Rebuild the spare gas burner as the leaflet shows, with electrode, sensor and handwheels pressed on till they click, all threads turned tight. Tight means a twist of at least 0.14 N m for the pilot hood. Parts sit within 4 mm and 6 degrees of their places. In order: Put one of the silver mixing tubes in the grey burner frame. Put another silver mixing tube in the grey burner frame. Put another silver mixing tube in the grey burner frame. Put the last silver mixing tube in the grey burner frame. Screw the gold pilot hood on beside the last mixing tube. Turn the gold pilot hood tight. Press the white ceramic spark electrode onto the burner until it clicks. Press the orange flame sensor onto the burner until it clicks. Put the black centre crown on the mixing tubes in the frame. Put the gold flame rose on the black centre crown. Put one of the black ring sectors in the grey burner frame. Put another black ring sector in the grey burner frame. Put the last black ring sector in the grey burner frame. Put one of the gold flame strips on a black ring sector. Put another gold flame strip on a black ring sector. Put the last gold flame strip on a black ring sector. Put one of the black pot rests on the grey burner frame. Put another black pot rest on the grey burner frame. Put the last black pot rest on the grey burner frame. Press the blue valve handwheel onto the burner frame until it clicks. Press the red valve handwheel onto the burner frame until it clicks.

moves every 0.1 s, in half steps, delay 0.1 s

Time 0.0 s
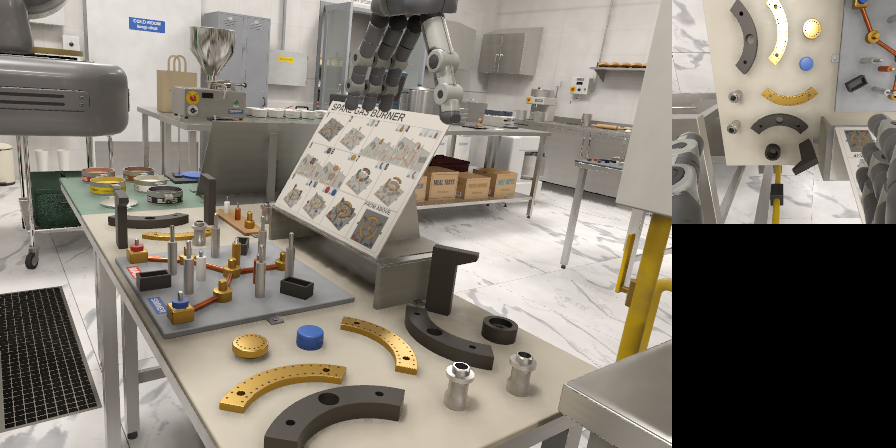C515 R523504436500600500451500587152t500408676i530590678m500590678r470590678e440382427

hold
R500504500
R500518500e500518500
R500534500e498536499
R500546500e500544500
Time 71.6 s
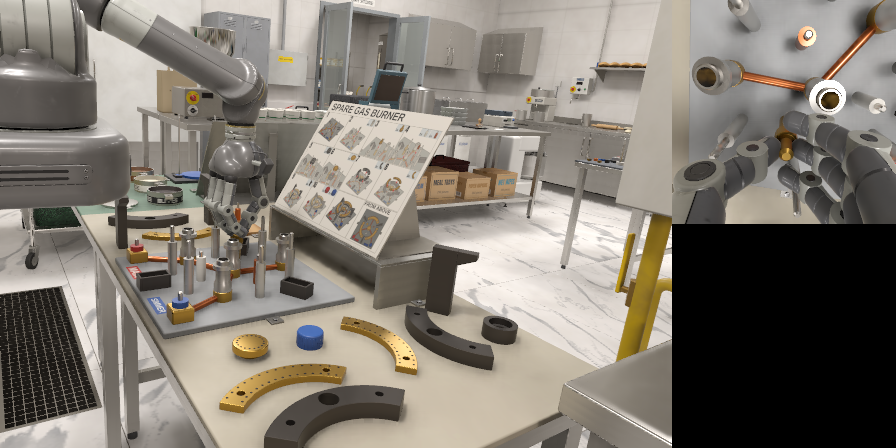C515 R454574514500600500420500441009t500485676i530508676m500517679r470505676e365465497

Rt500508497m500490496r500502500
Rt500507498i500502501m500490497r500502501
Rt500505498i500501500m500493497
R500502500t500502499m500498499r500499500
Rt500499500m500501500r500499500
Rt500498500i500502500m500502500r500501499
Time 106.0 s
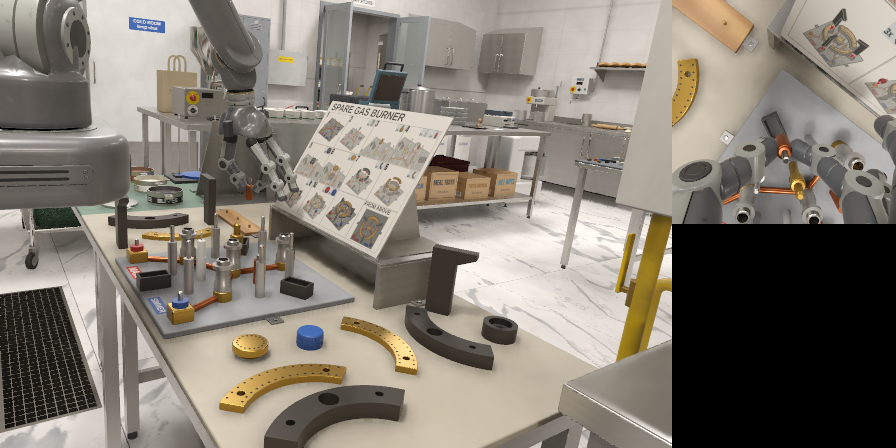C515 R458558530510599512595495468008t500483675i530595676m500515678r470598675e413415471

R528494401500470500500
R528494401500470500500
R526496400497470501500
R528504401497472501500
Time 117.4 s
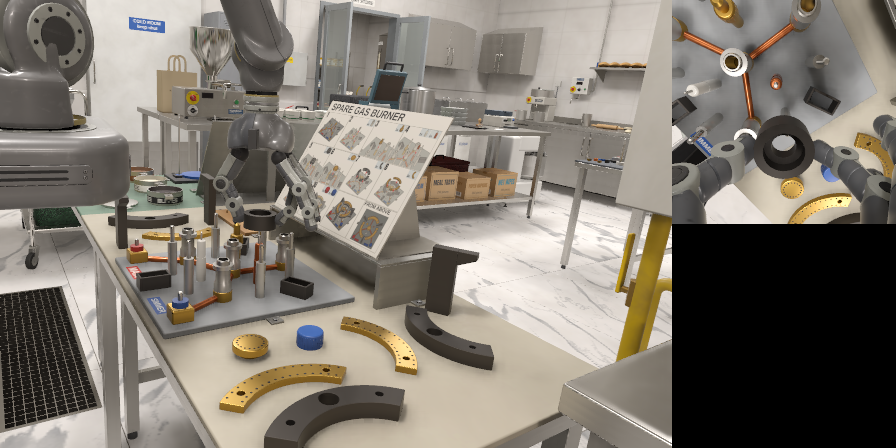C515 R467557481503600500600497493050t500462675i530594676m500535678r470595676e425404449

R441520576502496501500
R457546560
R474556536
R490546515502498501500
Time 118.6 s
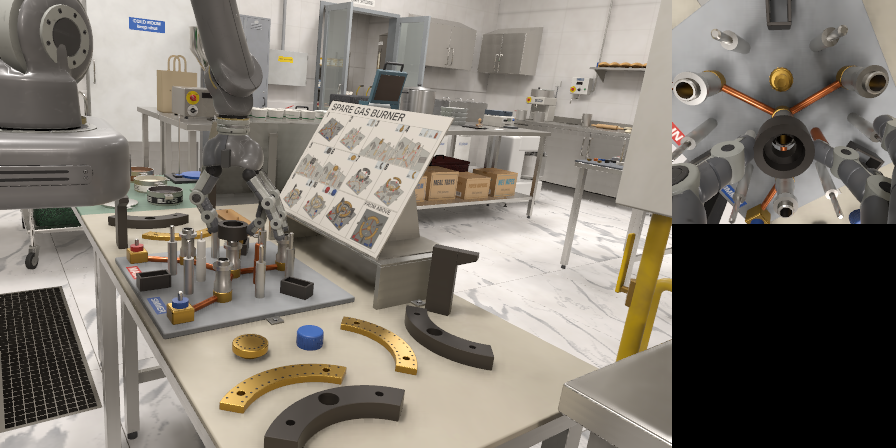C515 R454570498502600501600498496050t500462675i530594676m500535678r470595676e426412464

R501506498
R500506500
R500506500
R500506500
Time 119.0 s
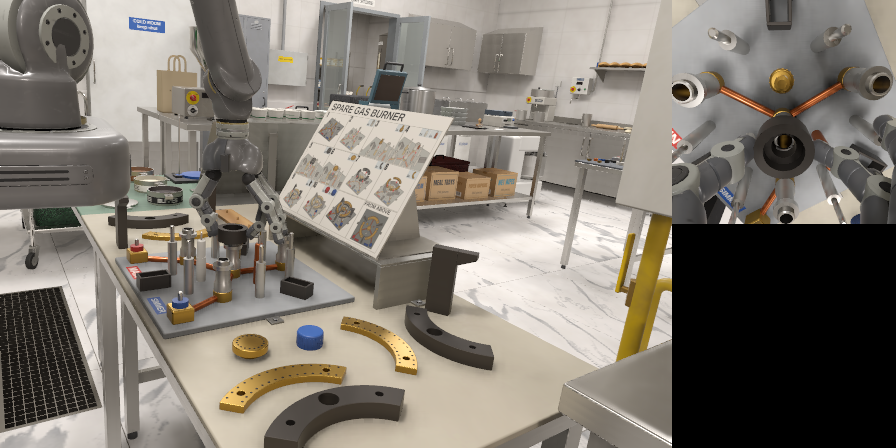C515 R454572498503600501600497496050t500462675i530594676m500535678r470595676e427413465

R500506500
R498506499
R499506497
R501504498
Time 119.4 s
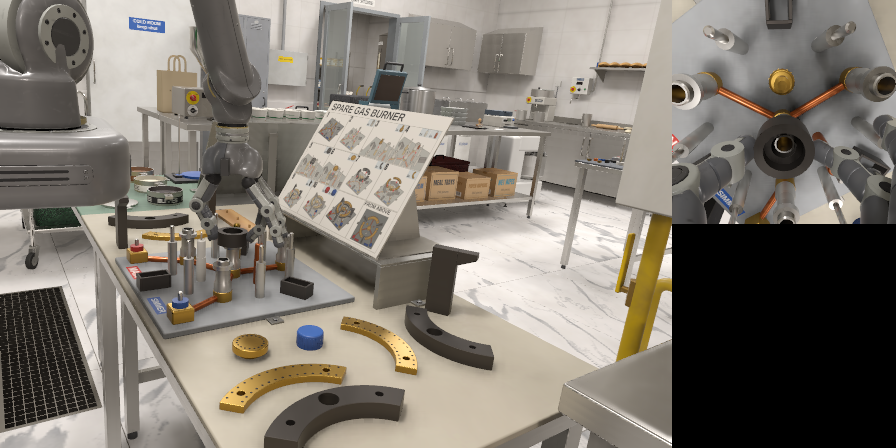C515 R454574498503600501600497496050t500462675i530594676m500535677r470595676e428414467

R500502500
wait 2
R500504500t500511498m500482496
Rt500501500m500499500
Rt500498500m500501500
R500500500t500497500m500502500
R500484500t500496500m500503500
R502464497500502500500t500494500i500509496m500506500r500508496
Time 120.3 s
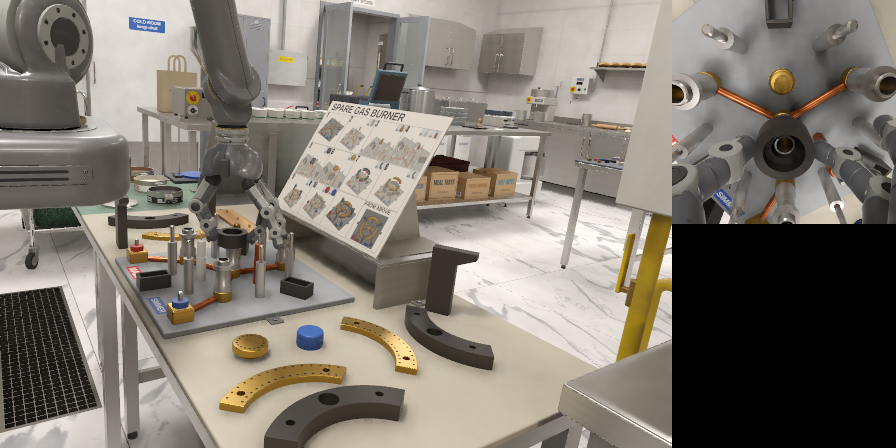C515 R454573498503600501600497496056t500459675i530594676m500538678r470595676e427413466

R507444481500508500500t500494500i500516491m500506500r500516491
R518434464500516500500t500496500i500517491r500517491
R525452450497532501500i500516490r500516490
R530480438494550501500i500513491r500513490
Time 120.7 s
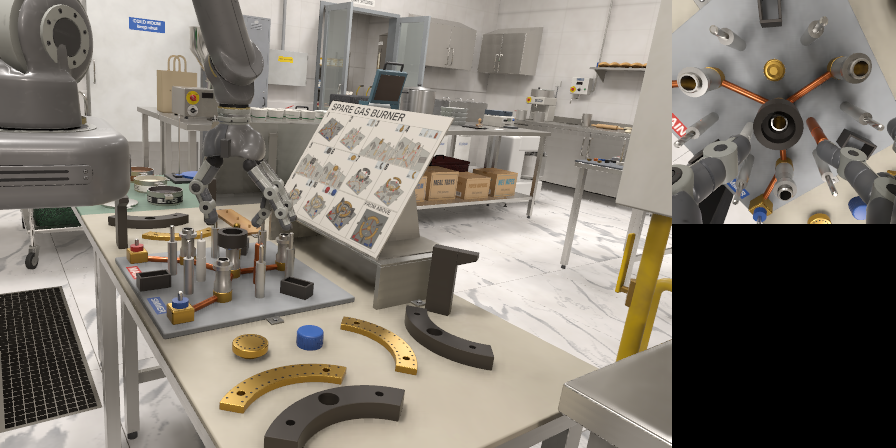C515 R457561492503600501599497486066t500454675i530610668m500544678r470611668e422406454

R532496440494558501500i500512491r500511491
R532502440494560501500
R533502438496558502500r500505496
R531502437496558502500i500501499
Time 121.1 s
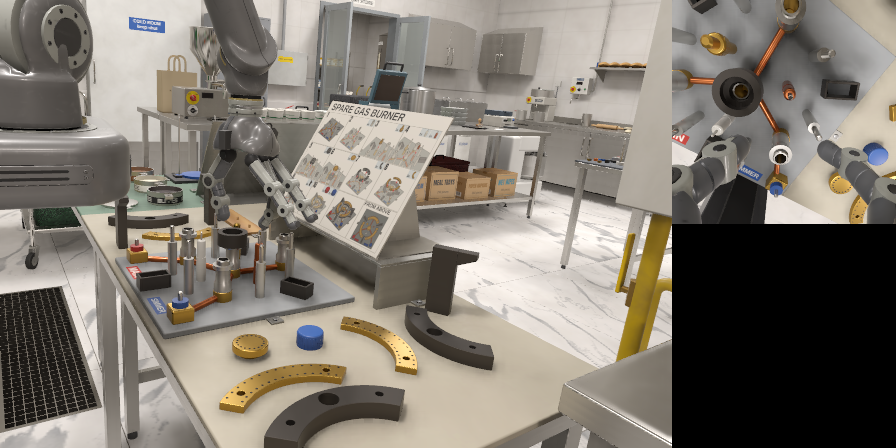C515 R464560478501600497584498445067t500454675i530624658m500544678r470623658e424405452

R530502438496558502500
R529502440496558502500e513504506
R528502437495558504500i500502498
R527502436497558505500
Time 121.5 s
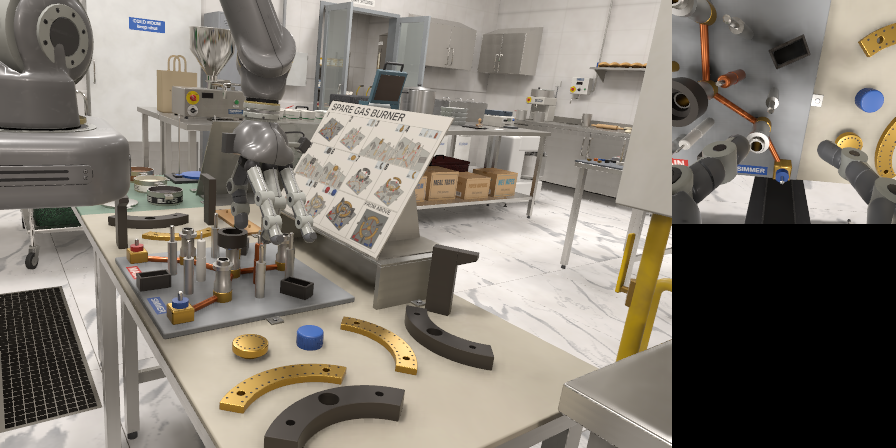C515 R470560464496600495550498414067t500454675i530622659m500544678r470625657e428405452

R523502434498558503500
R522502433498558503500
R516502434498558503500
R512502434500558504500
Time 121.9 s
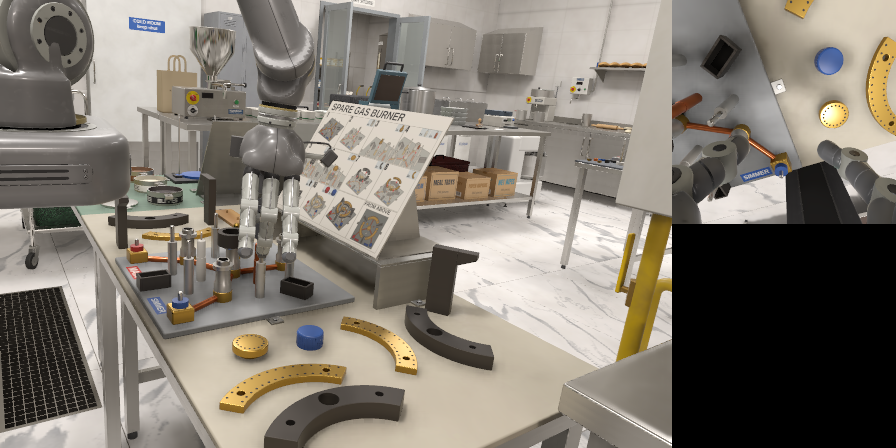C515 R475561450491600497506498400067t500454675i530623659m500544678r470625657e433406450

R504504431501556503500
R498512432501556503500
R494532444500558504500
R496552455500556504500
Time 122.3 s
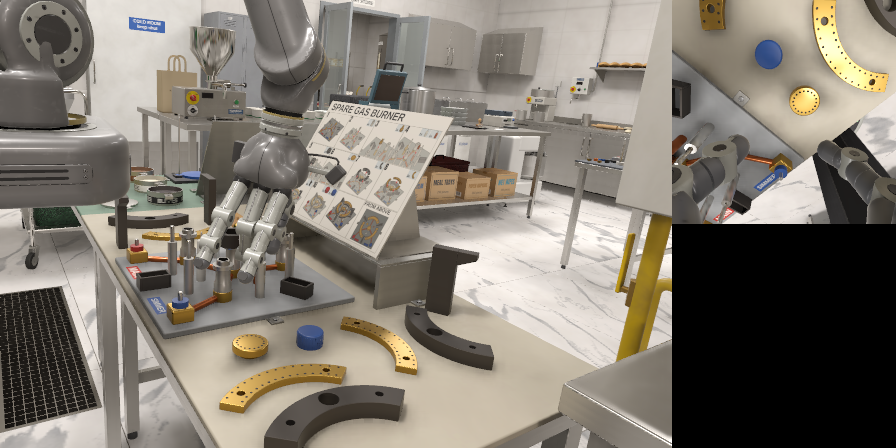C515 R475565434487599504457498410067t500454675i530623659m500544678r470625657e442408447

R497574467501538503500
R497584479500520500500
R498568489i500503497
R498544496
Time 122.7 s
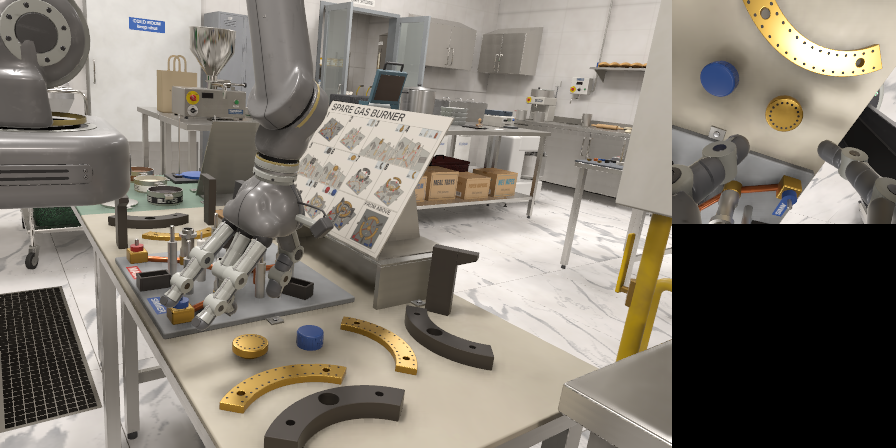C515 R475580429487599506440497420067t500454675i530623659m500544678r470625657e461419448

R500520500501500498500
R500506500
hold
hold
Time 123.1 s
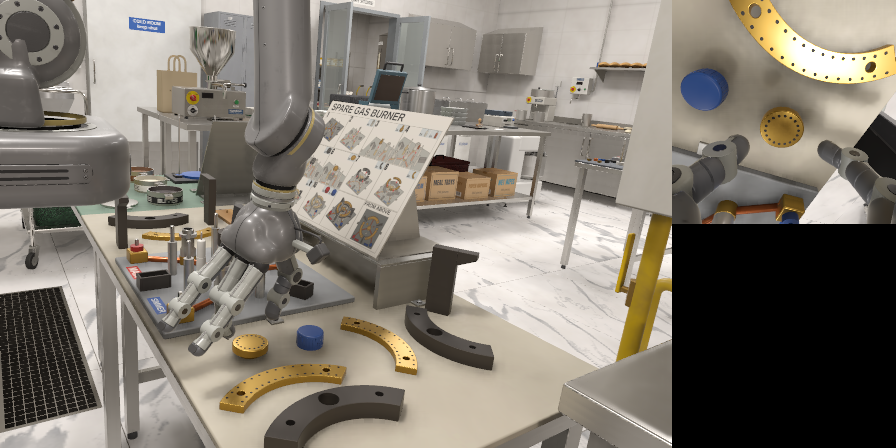C515 R475584428487599506440497420067t500454675i530622659m500544678r470625657e464421447

hold
hold
R500508500
R499518502
R500532500
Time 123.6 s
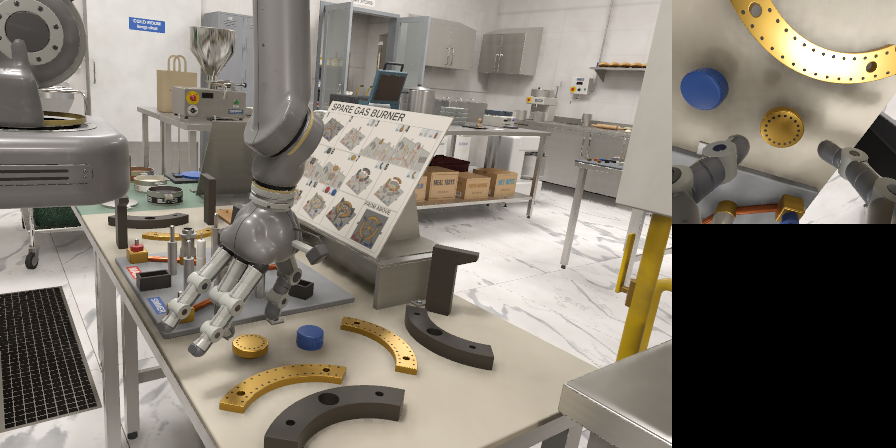C515 R475586429487599506440497420067t500454675i530622659m500544678r470625657e466423447

R500538500
R500532500
R500522500
R500512500
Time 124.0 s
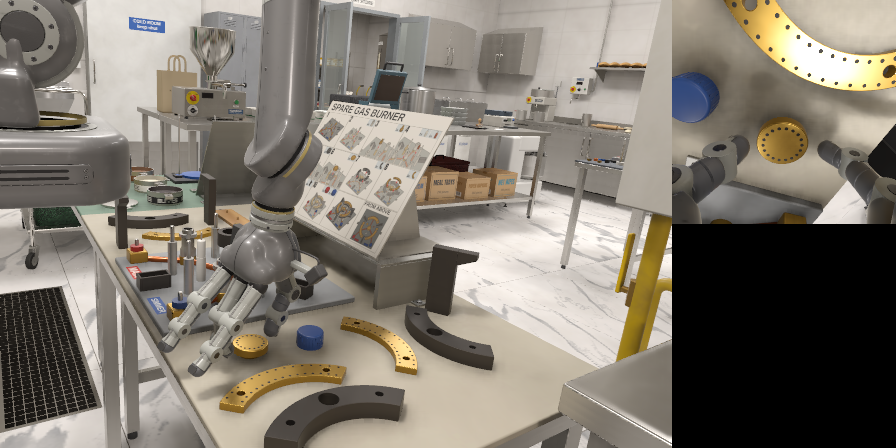C515 R475593429487599506440497420067t500454675i530622659m500544678r470625657e473429445

hold
hold
hold
Rt500508500i500502498m500492500
Rt500512500m500488500
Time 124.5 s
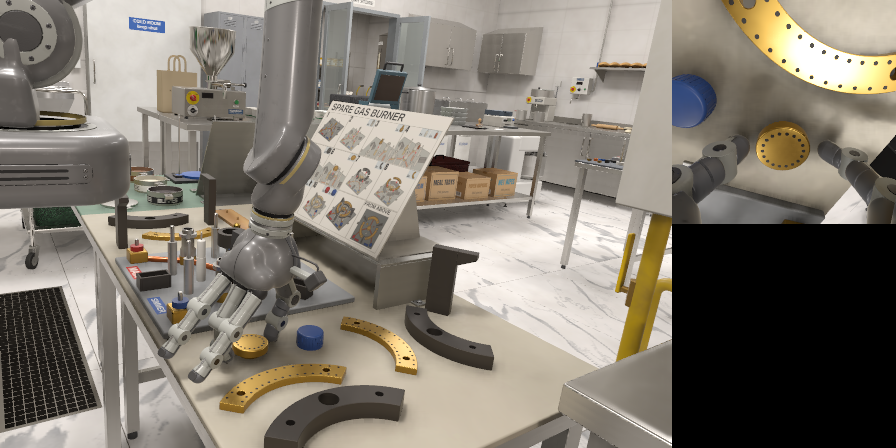C515 R475594429487599506440497420065t500454675i530622659m500543678r470625657e474429445

Rt500501500m500499500
Rt500509499i500501499m500488498r500497503
Rt500519495i500499501m500472491r500493506
Rt500532490i500495504m500455482r500493506
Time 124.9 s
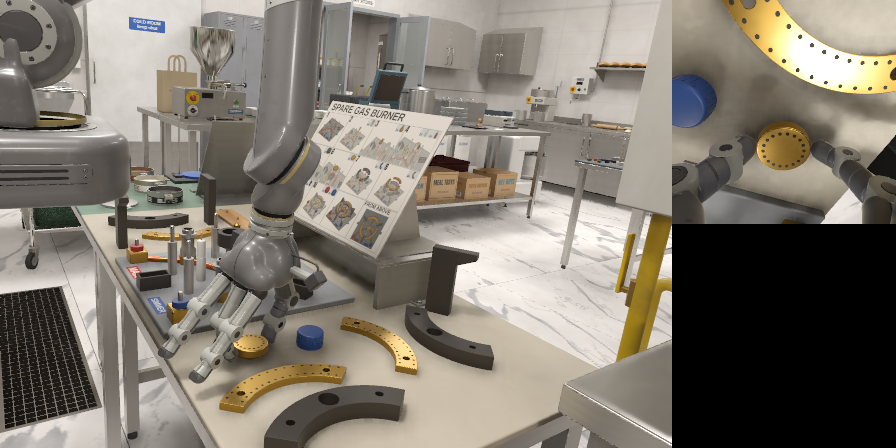C515 R475594429487599506440497420050t500461675i530621661m500535677r470624658e474429445

Rt500532489i500493506m500455480r500492506
R500500500t500533489i500492506m500454480r500492506
Rt500531490i500493505m500455481r500492506
Rt500530490i500495504m500456482r500492505
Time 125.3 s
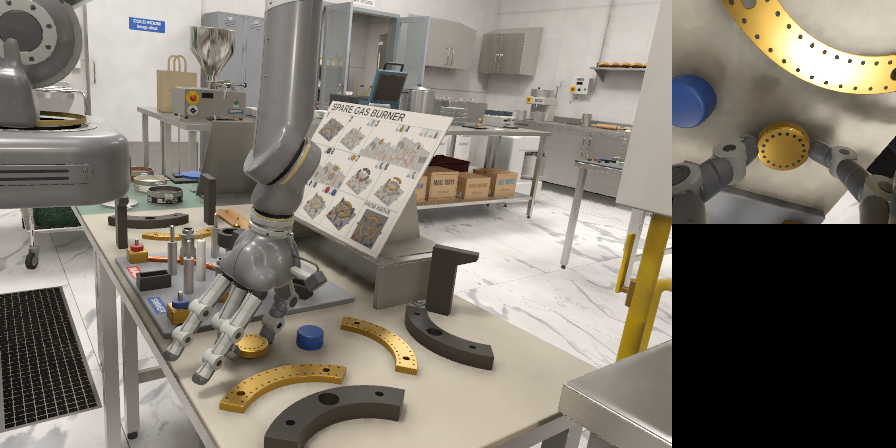C515 R475594429487599506440498420046t500464675i530610669m500533677r470613667e474429445

R498492499t500529491m500458483r500492505
R498476499t500528491m500459484r500492505
R502450501t500527491r500492505
R501424503500498500500t500527492i500499500m500460485r500492504
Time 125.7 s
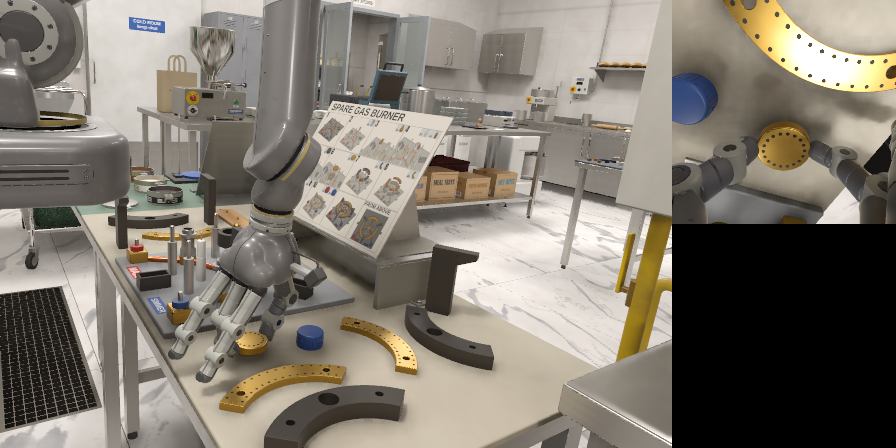C515 R475590429487599507440498420046t500464675i530609670m500534677r470604672e468424446

R501410513500486500500t500526492m500461485r500495502
R507406526499470502500i500497502r500497501
R505422548499458502500i500494503r500496501
R496454581499450502500t500525492
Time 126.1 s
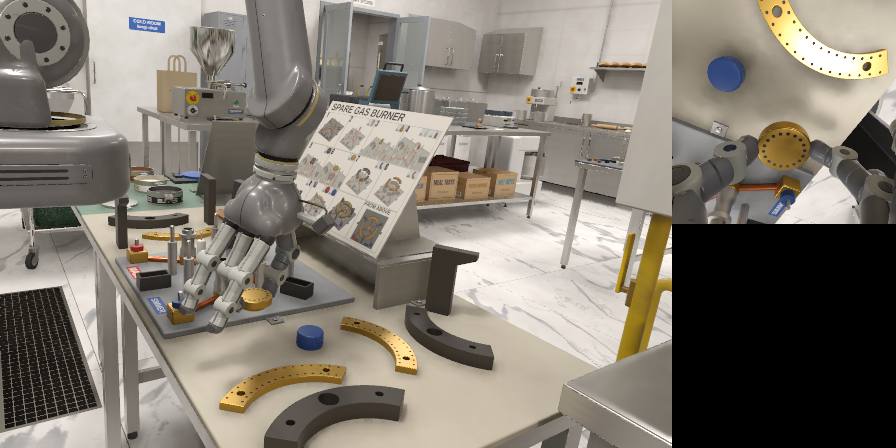C515 R476570433487599505453498412046t500464675i530607671m500534677r470598675e446411449

R484476599499446502500i500497502
R473482604500446500500i500496502m500462485
R467482603500446500500
R465480599500446500500i500499500
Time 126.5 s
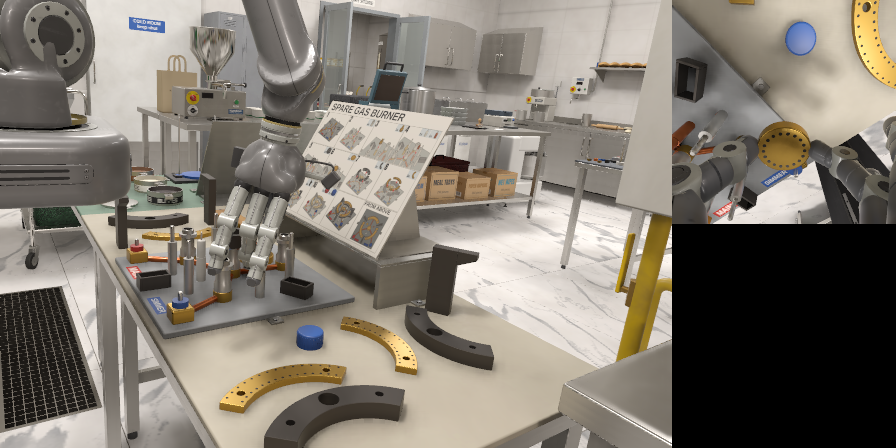C515 R471564454486599498492497400047t500464675i530600674m500534677r470594676e433409455

R463480598500448500500i500499500
R461480598502448501500i500498501m500461485
R462480599502448501500
R463482598502448501500i500497501
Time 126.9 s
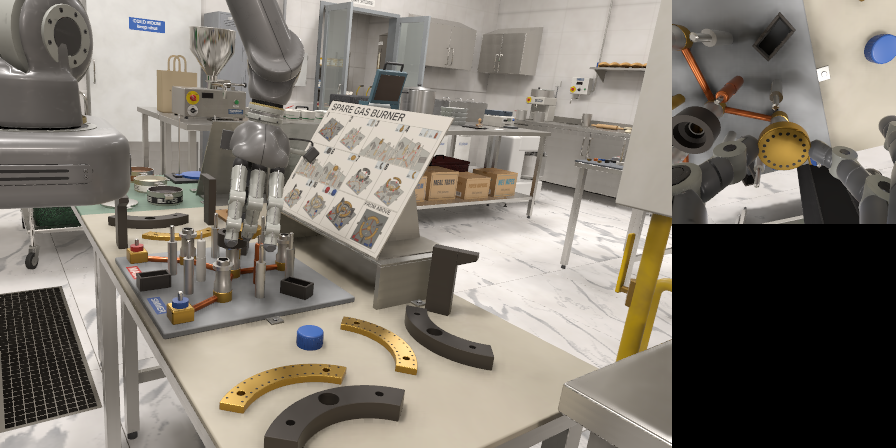C515 R463560476488599493533497406047t500464675i530598675m500534677r470594676e423408459

R464494593502454501500
R467514581502468501500
R477530559502482501500
R489536528
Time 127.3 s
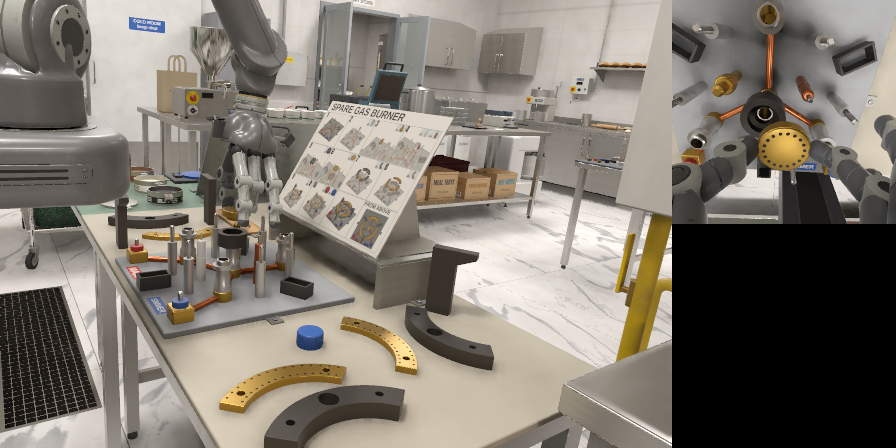C515 R455561496491599489560497420047t500464675i530595676m500534677r470594676e419412467

R498526506
R501510498
R501500498
hold
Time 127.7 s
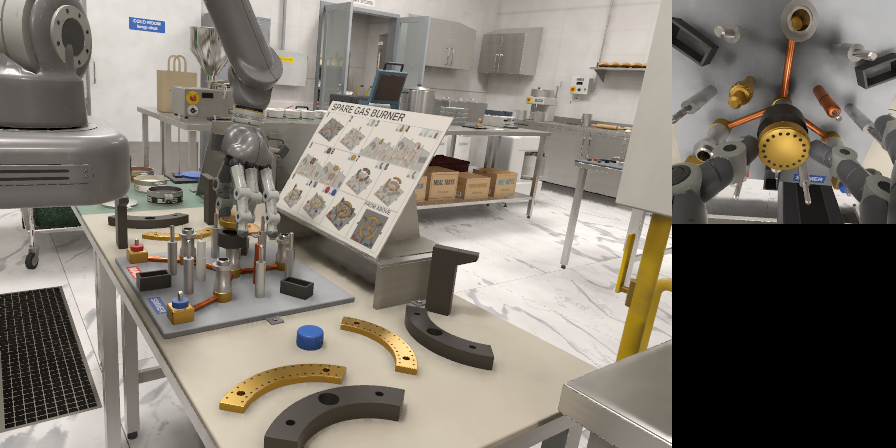C515 R455566498490599490561498421047t500464675i530595676m500534677r470594676e420414470

hold
R501500498
R498504499
R496508500
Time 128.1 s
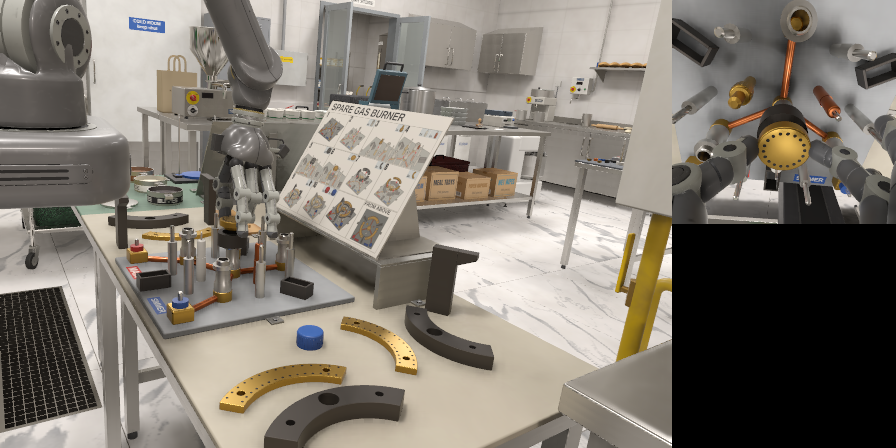C515 R455566498490599490561498421047t500464675i530595676m500534677r470594676e421415470

R498508499
R500508500
R500510500
R500510500
